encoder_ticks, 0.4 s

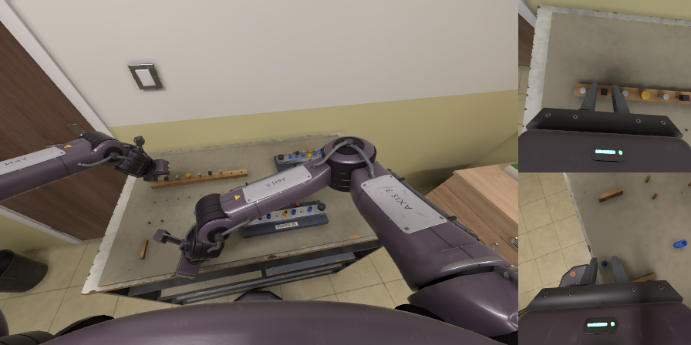R joints 81 -3 -104 105 -49 -23 -74, 274 217 62, 6 50 -87, 99 -12 0, 27. L joints 97 65 -114 96 -48 -17 -55, 590 377 86, 49 7 -87, 14 -99 0, 27. Torso joints 797. Base. Head -2 50. Camera 133 2 623, 64 -2 -77, -3 -100 0
2972,2008,859,3247,1486,1781,1207,27,3150,2792,752,3140,1502,1850,1418,27,797,0,0,2048,2029,2614

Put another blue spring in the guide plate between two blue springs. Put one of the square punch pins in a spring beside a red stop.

2967,2007,855,3244,1492,1777,1202,27,3145,2796,750,3140,1513,1850,1413,27,797,0,0,2048,2030,2614
